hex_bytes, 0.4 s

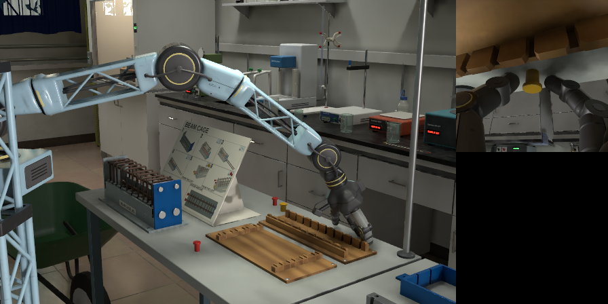R 387 603 1545, 46 88 11, -22 -1 98, 33, tips 0 -29 176, 30 123 159, 0 27 179, -30 123 158. Base. Camera 621, 0 23 97, 100 0 0

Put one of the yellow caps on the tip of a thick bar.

800800800800800800E7F8008518008008008008007A9800800800800800800800
